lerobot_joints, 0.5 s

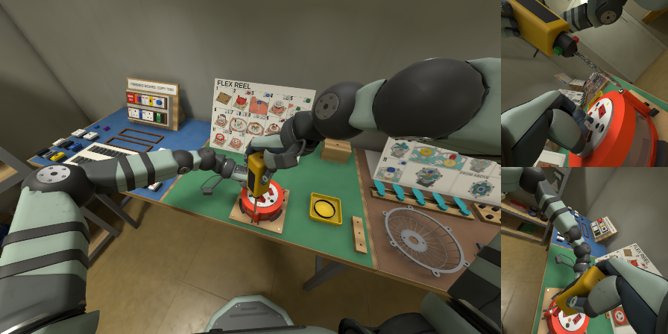R joints 146 40 82 122 55 -26 -18, 372 -33 247, -13 19 -97, 82 57 0, 36, tips 14 17 104, 17 66 105, 3 65 105, -11 63 102. L joints 104 29 63 93 0 -42 -97, 447 -55 72, -12 -50 -86, 23 83 -51, 0, tips 18 -37 68, 14 -43 105, 5 -36 62, -9 -34 56. Torso joints 639. Base. Camera 132 -4 521, 69 -4 -72, -6 -100 0
{"right_j1.pos": 145.9, "right_j2.pos": 39.8, "right_j3.pos": 81.9, "right_j4.pos": 121.7, "right_j5.pos": 55.0, "right_j6.pos": -25.6, "right_j7.pos": -18.1, "right_grip.pos": 44, "right_thumb_x.pos": 13.8, "right_thumb_y.pos": 16.9, "right_thumb_z.pos": 104.4, "right_index_x.pos": 17.0, "right_index_y.pos": 65.5, "right_index_z.pos": 105.4, "right_middle_x.pos": 2.8, "right_middle_y.pos": 64.8, "right_middle_z.pos": 105.3, "right_ring_x.pos": -10.8, "right_ring_y.pos": 63.2, "right_ring_z.pos": 102.5, "left_j1.pos": 103.7, "left_j2.pos": 28.9, "left_j3.pos": 63.3, "left_j4.pos": 93.1, "left_j5.pos": -0.2, "left_j6.pos": -42.5, "left_j7.pos": -96.5, "left_grip.pos": 0, "left_thumb_x.pos": 18.1, "left_thumb_y.pos": -37.1, "left_thumb_z.pos": 67.8, "left_index_x.pos": 14.0, "left_index_y.pos": -42.8, "left_index_z.pos": 105.3, "left_middle_x.pos": 5.3, "left_middle_y.pos": -36.5, "left_middle_z.pos": 62.3, "left_ring_x.pos": -8.7, "left_ring_y.pos": -34.0, "left_ring_z.pos": 55.8, "t1.pos": 638.7, "forward.pos": 0.0, "left.pos": 0.0, "turn_left.pos": 0.0}

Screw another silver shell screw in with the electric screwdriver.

{"right_j1.pos": 146.4, "right_j2.pos": 38.9, "right_j3.pos": 83.7, "right_j4.pos": 120.6, "right_j5.pos": 57.8, "right_j6.pos": -25.8, "right_j7.pos": -15.7, "right_grip.pos": 25, "right_thumb_x.pos": 13.2, "right_thumb_y.pos": 54.9, "right_thumb_z.pos": 88.2, "right_index_x.pos": 17.0, "right_index_y.pos": 43.6, "right_index_z.pos": 99.4, "right_middle_x.pos": 3.2, "right_middle_y.pos": 53.1, "right_middle_z.pos": 101.4, "right_ring_x.pos": -10.0, "right_ring_y.pos": 53.7, "right_ring_z.pos": 100.5, "left_j1.pos": 103.3, "left_j2.pos": 28.4, "left_j3.pos": 62.9, "left_j4.pos": 92.9, "left_j5.pos": 0.1, "left_j6.pos": -42.1, "left_j7.pos": -96.8, "left_grip.pos": 0, "left_thumb_x.pos": 18.1, "left_thumb_y.pos": -37.2, "left_thumb_z.pos": 67.8, "left_index_x.pos": 13.1, "left_index_y.pos": -45.4, "left_index_z.pos": 105.2, "left_middle_x.pos": 5.3, "left_middle_y.pos": -36.4, "left_middle_z.pos": 62.2, "left_ring_x.pos": -8.7, "left_ring_y.pos": -34.0, "left_ring_z.pos": 55.7, "t1.pos": 637.4, "forward.pos": 0.0, "left.pos": 0.1, "turn_left.pos": 0.0}
